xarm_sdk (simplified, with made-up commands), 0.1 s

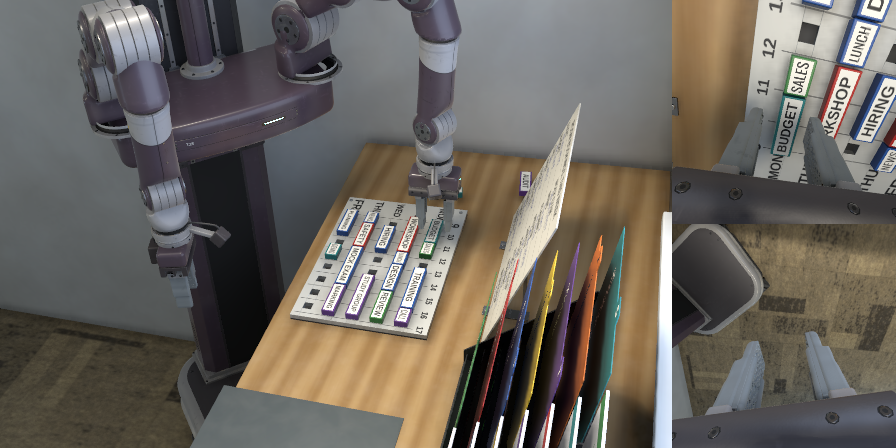R 317 -188 77, 0 0 -100, 90 -43 0, 42. L 324 322 48, 0 -1 -100, -65 -76 1, 42. Base. Camera 1584 -374 1106, -75 29 -59, 41 91 -8
right.set_servo_cartesian([317.0, -187.6, 77.4, -180.0, 0.0, 64.5])
right.set_gripper_position(378)
left.set_servo_cartesian([324.2, 322.2, 48.4, 179.7, -0.2, -40.6])
left.set_gripper_position(379)
base.move(0.0, 0.0, 0.0)

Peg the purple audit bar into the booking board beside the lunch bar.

right.set_servo_cartesian([316.9, -187.5, 77.5, -180.0, -0.1, 64.5])
left.set_servo_cartesian([307.9, 376.5, 47.9, 179.7, 0.3, -39.5])
